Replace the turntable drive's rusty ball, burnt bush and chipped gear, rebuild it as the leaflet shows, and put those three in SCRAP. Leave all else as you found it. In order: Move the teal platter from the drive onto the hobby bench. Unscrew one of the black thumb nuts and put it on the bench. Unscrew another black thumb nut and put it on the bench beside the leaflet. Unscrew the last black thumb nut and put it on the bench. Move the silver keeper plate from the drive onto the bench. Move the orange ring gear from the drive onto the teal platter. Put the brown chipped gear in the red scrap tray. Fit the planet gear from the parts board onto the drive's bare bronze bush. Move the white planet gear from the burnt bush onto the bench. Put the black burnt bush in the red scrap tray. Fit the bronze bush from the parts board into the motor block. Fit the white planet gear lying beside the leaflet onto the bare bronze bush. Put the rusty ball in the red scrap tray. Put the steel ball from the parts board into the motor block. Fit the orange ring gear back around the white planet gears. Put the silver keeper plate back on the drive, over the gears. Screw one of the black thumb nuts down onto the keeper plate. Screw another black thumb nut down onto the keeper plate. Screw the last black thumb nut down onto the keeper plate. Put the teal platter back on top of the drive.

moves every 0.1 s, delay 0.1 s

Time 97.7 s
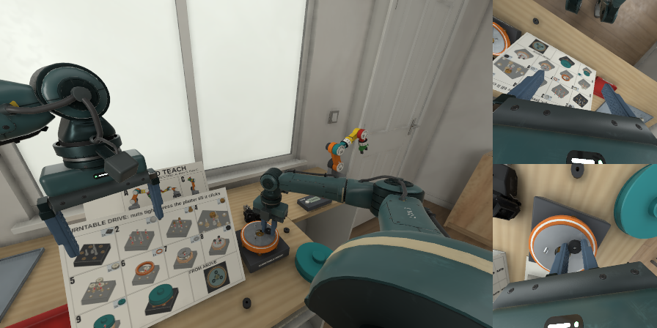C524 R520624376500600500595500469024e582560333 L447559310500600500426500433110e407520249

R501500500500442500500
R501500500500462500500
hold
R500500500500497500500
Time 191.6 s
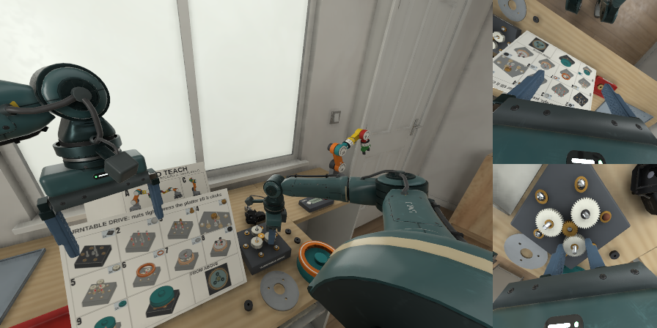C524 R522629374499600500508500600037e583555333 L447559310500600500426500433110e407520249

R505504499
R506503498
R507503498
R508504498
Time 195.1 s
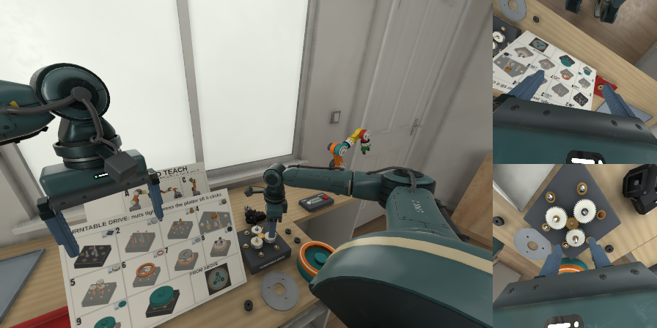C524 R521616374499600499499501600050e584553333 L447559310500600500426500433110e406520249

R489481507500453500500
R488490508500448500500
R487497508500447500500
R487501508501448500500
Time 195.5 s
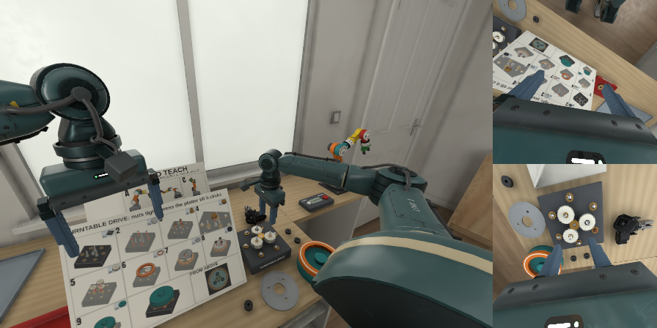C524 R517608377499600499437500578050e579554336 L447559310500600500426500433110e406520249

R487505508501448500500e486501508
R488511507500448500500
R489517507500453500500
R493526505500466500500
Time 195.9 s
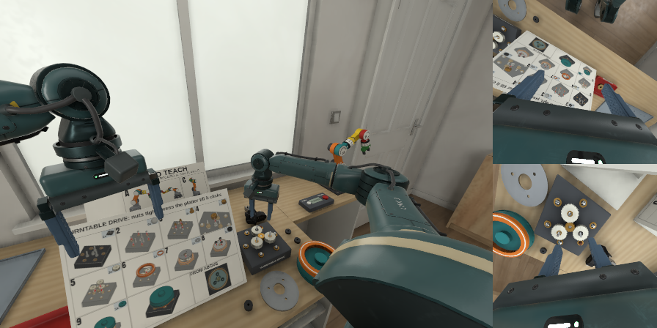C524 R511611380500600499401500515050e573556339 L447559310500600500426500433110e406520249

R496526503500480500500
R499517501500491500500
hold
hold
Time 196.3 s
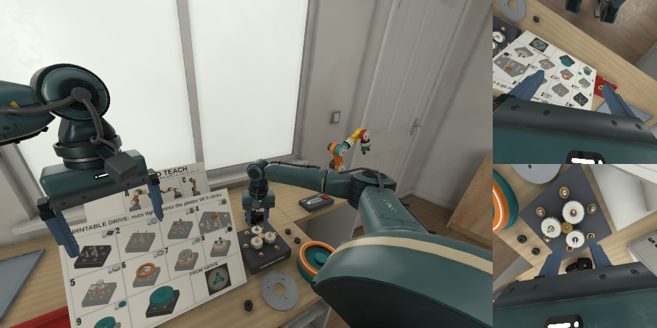C524 R510620381500600499401500489050e572558340 L447559310500600500426500433110e406520249

hold
R500511501501501500500
R500522502
R500524501
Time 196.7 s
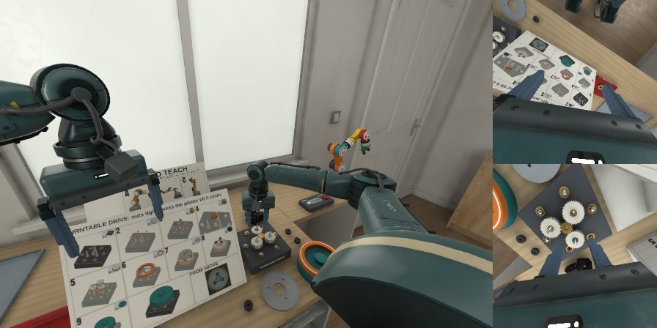C524 R510623382500600500401500489050e571559340 L447559310500600500426500433110e406520249

R500518500
R500511500
R500506500
hold
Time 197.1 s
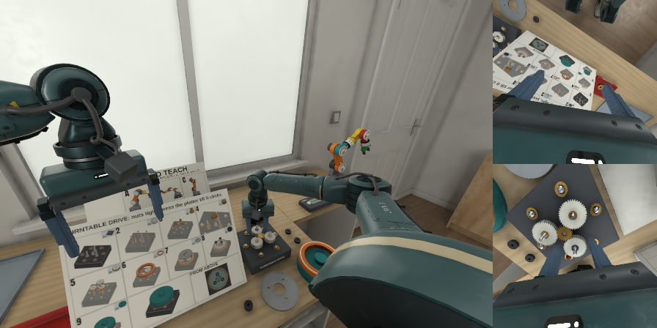C524 R510629382500600500401500489050e570561340 L447559310500600500426500433110e406520249

R499501500
R499500500500500500481
R500500500
hold
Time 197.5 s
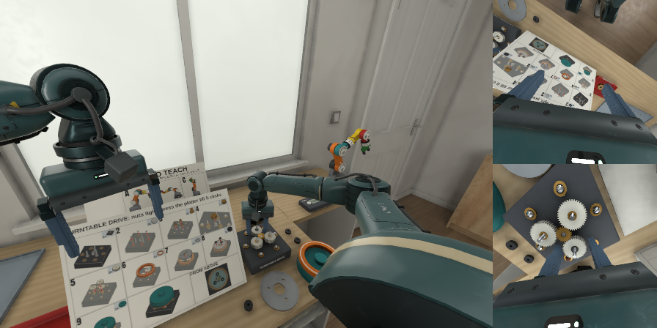C524 R510630382500600500401500489050e570561340 L447559310500600500426500433110e406520249

hold
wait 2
R500499500500500500492
R500494500
R500489500
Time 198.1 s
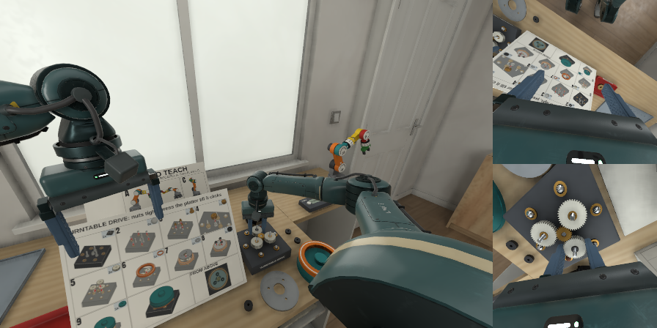C524 R510629382500600500401500489038e570561340 L447559310500600500426500433110e406520249

R500491500
hold
hold
hold
hold
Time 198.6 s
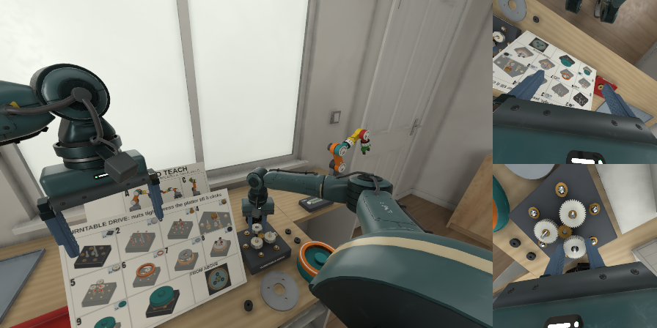C524 R510627382500600500401500489038e571560340 L447559310500600500426500433110e406520249

R500496500
R500491500
R500483500
R500476500
R499466498500498500500
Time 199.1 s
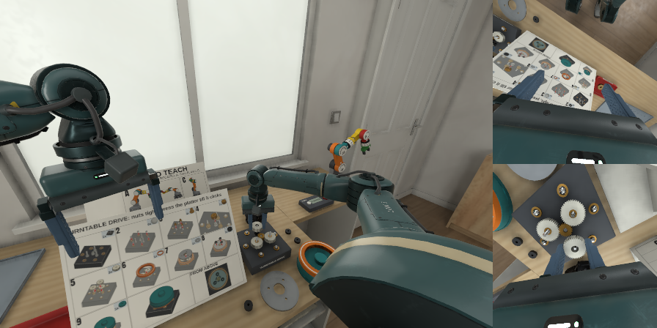C524 R510623382500600500401500489038e571559340 L447559310500600500426500433110e406520249

R497459492500494500500
R491455478500482500500
R486457463500470500500e505487499
R481471449500460500500
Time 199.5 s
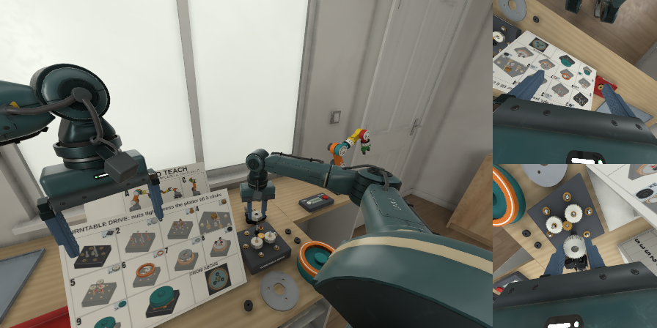C524 R507605376500600500404500472038e573554339 L447559310500600500426500433110e406520249

R478486441499454500500
R476497437499450500500
R476500436499449500500
R476502435499448500500
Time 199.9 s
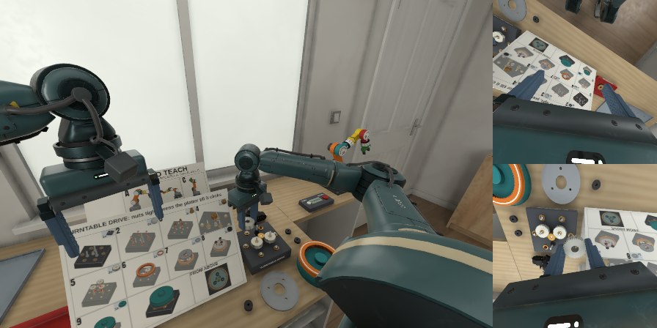C524 R499599352500600501441500419038e572554340 L447559310500600499426500433110e406520249

R476505437499449500500e475503510
R478518441499454500500e473508510
R481533449500460500500
R487550464500472500500
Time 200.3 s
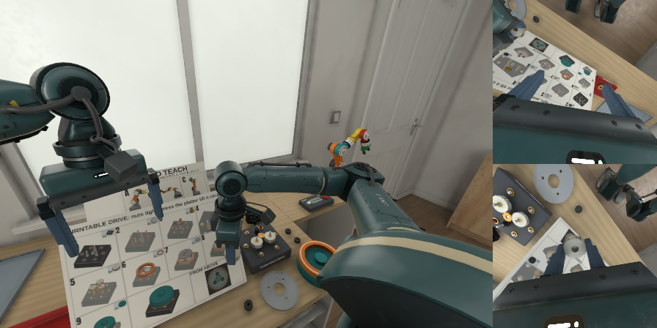C524 R490603327500600500506500400038e561557344 L447558310500600500426500433110e407520249

R492560479499484500500
R497565491499493500500
R500563498
R501553501501500501504
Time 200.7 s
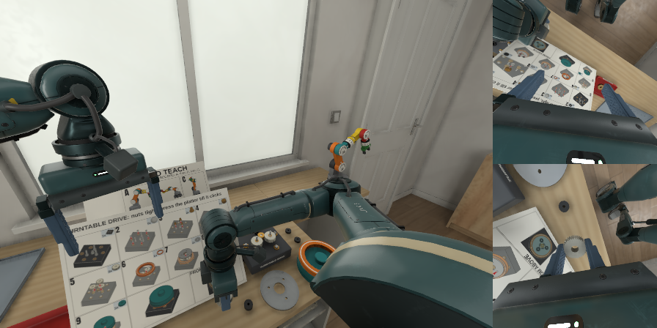C524 R486624319501600499528499404037e557566343 L448558310500600500426500433110e407520249

R501538501
R501520500
R500507500500500500500
hold
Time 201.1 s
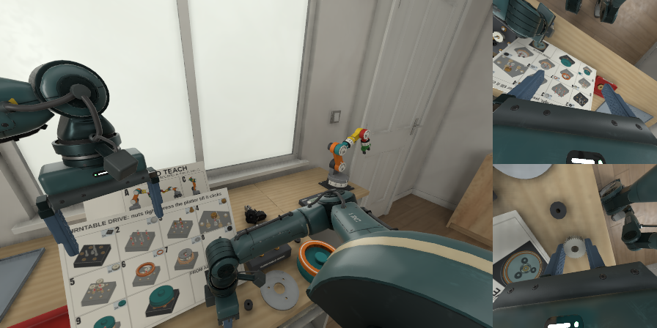C524 R487641319500600500528500404037e557572341 L447558310500600500426500433110e407520249

hold
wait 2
R500501500
R500503500
R500505500
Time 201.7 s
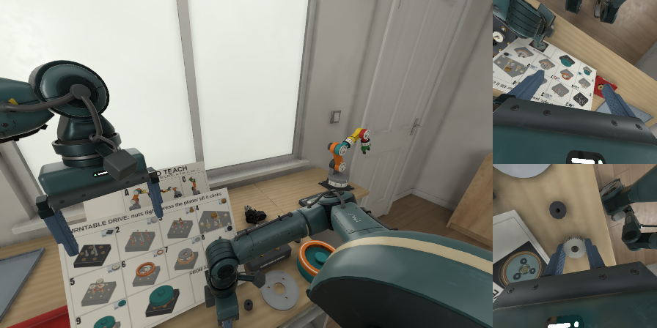C524 R487641319500600500528500404037e557572341 L447558310500600500426500433110e407520249

R500506500
R500506500
R501506500
R500500500
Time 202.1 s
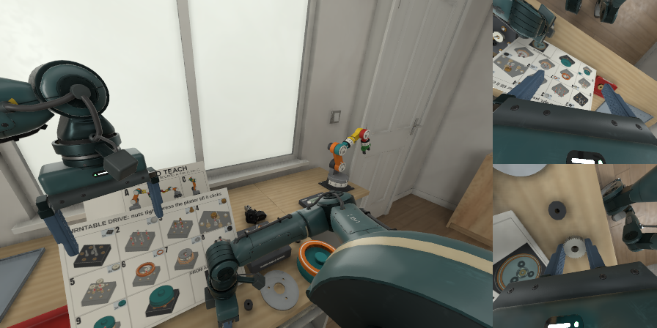C524 R486643319500600500528500404037e557573341 L447558310500600500426500433110e407520249

hold
hold
hold
hold
hold
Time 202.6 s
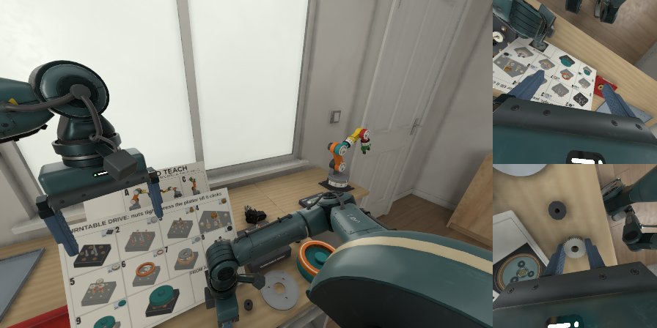C524 R486643319500600500528500404037e557573341 L447558310500600500426500433110e407520249

R501500500500500500511
hold
R500500500
hold
R500499500
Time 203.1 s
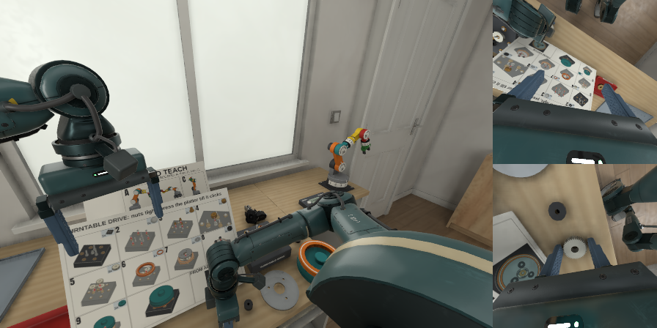C524 R487643319500600500528500404048e557573341 L447558310500600500426500433110e407520249

R500497500
R500493500
R500489500
R500482500500500500477
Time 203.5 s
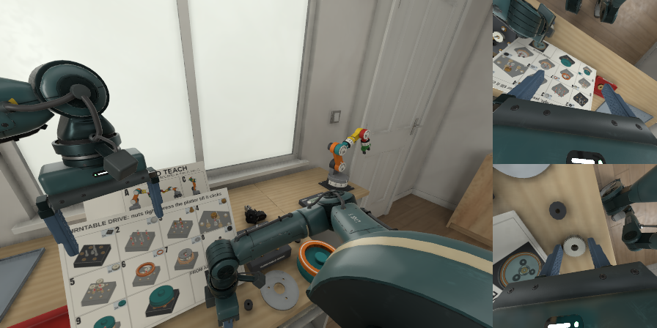C524 R487641319500600500528500404048e557573341 L447558310500600500426500433110e407520249

R499471500
R500458502500501500500
R502446506500504500500
R505442515500510500500
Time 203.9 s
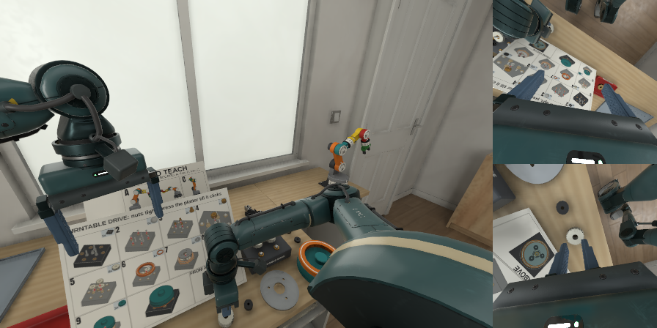C524 R487624320499600500526500403025e559566343 L447558310500600500426500433110e407520249

R511449529500519500500
R516462543499527499500
R520478554499534499500
R522490560500538500500
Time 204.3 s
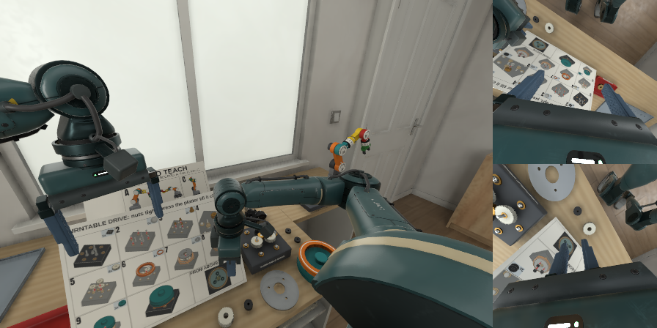C524 R493607336500600500490500400025e568558341 L447558310500600500426500433110e407520249

R523498562500539500500
R523500562500539500500e515492494
R523502561500539500500
R523505560501538500500
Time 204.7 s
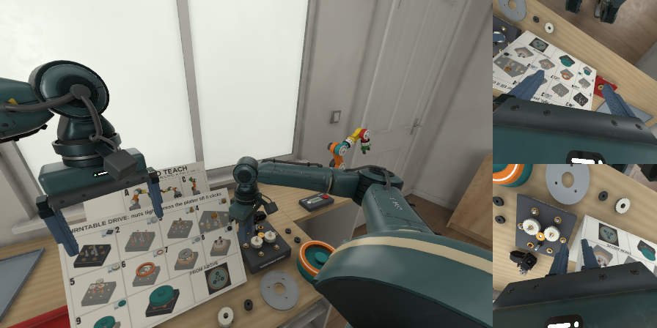C524 R501607358500600499444499417025e573556339 L447558310500600500426500433110e407520249

R521514557501536499500
R517522548501531499500
R511527531501520500500
R505525515501509500500
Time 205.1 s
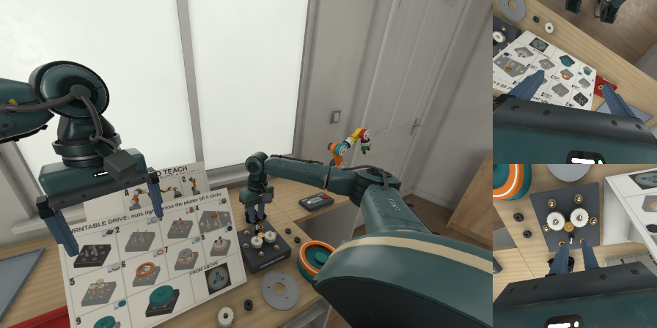C524 R509613380500600499412500452025e573556339 L447558310500600500426500433110e407520249

R502515505
hold
hold
hold
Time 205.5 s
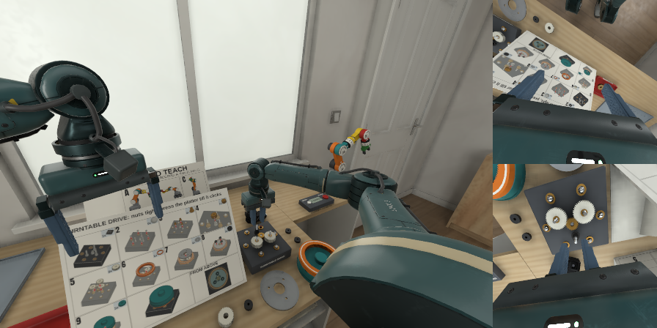C524 R510618382500600500410500456025e572558339 L447558310500600500426500433110e407520249

R499512500
R498524499
R499526499
R500520500
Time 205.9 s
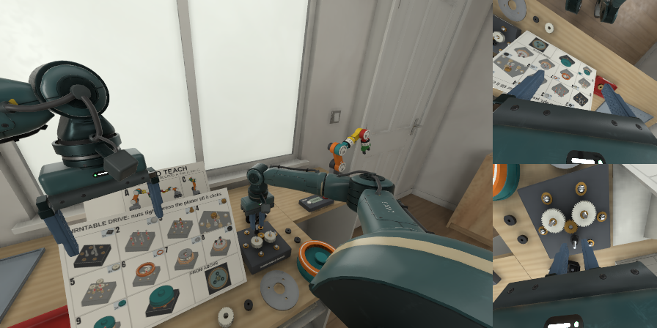C524 R510625382500600500410500456025e571560339 L447558310500600500426500433110e407520249

R500512500
R500507500500500500483
hold
hold
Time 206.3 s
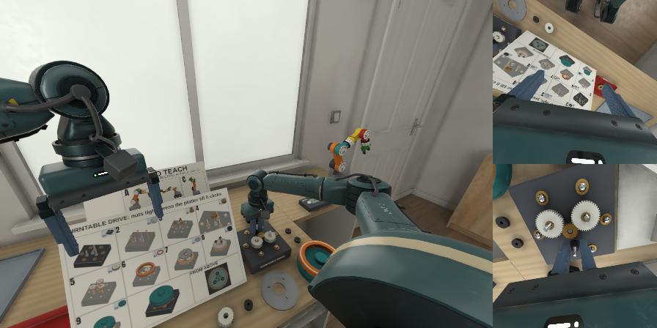C524 R510629382500600500410500456013e570561340 L447558310500600500426500433110e407520249

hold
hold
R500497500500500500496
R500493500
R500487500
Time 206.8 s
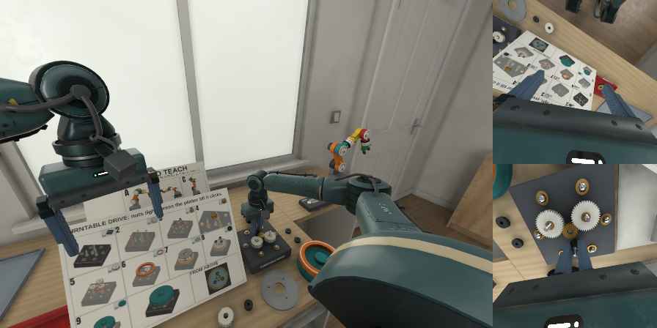C524 R510628382500600500410500456012e571561339 L447558310500600500426500433110e407520249

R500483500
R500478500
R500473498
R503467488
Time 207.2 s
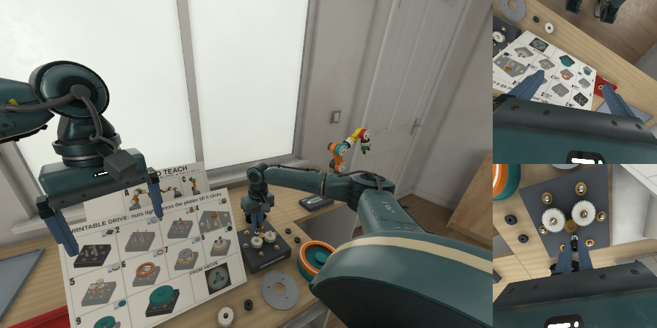C524 R510619382500600500410500456013e572559339 L447558310500600500426500433110e407520249

R506463475
R510460460
R513459450
R515460443
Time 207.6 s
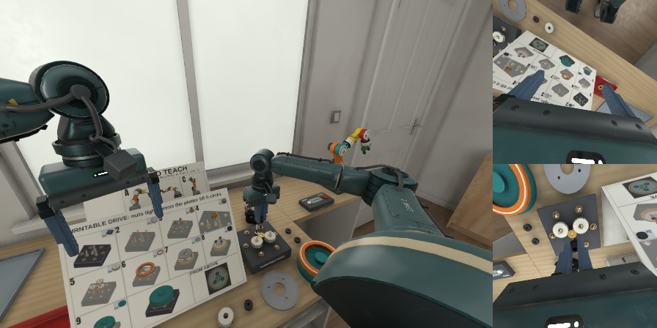C524 R513605370500600501410500456012e578555336 L447558310500600500426500433110e407520249

R515464443499500500500
R512477452
R509491465
R504498481
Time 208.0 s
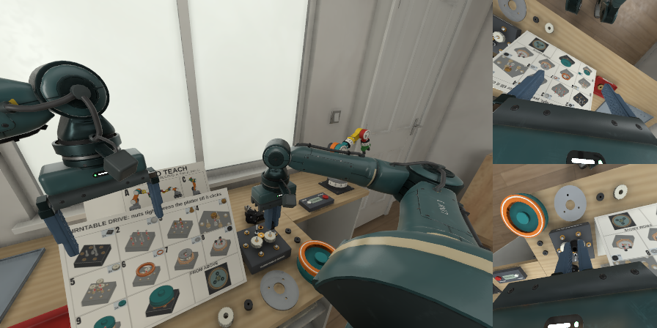C524 R519593347500600501410500456012e591548328 L447558310500600500426500433110e407520249

R501500493
hold
hold
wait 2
B501503502
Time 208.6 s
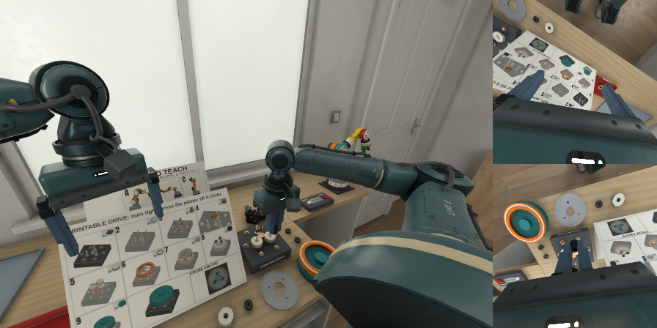C524 R519593345500600500410500456012e591548327 L447558310500600500426500433110e407520249

B504508506
B507514511
B510520516
B512525520
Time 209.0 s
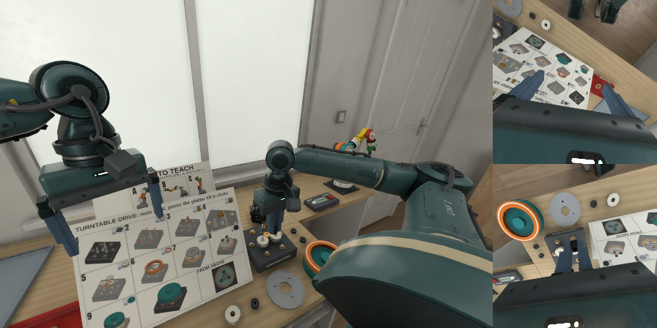C524 R519593345500600500410500456012e593548327 L447558310500600500426500433110e408520250

B514529523
B515533525
B517536528
B517537529
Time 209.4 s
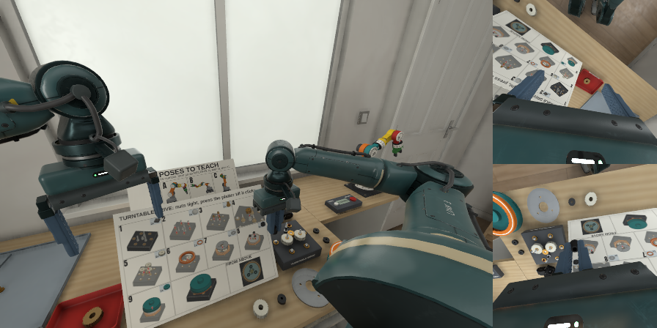C524 R519593345500600500410500456012e591548327 L447558310500600500426500433110e406520249

B518538530
B518538530
B517537529
B516535527
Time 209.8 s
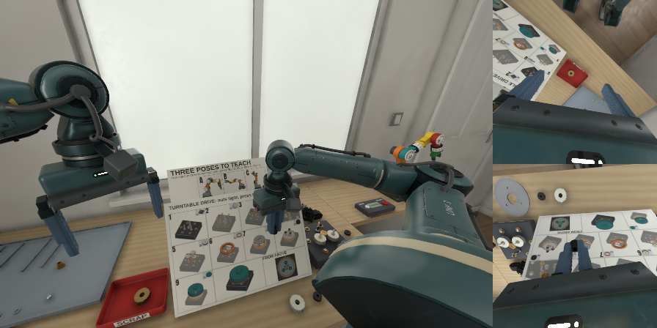C524 R519593345500600500410500456012e591548327 L448558310500600500426500433110e407520249

B515532525
B513528522
B511523519
B509519515
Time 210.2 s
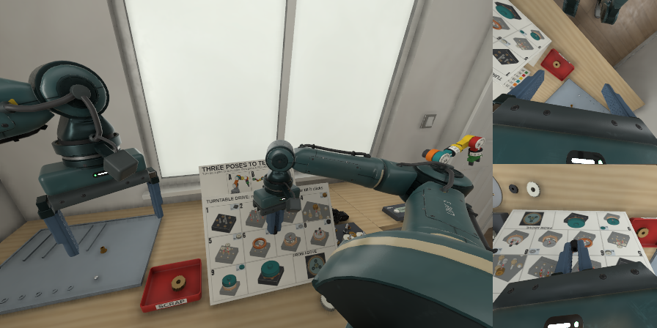C524 R519593346500600500410500456012e591548327 L448558310500600500426500433110e407520249

B507513510
B503507505
B502503503
B505505506
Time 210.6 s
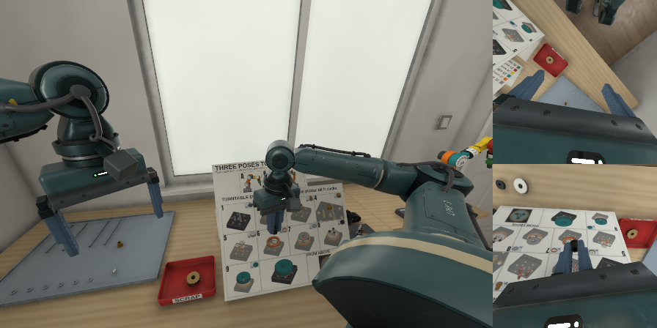C524 R519593346500600500410500456012e591548327 L447558310500600500426500433110e407520249

B510512512
B516519518
B521525523
B525530528
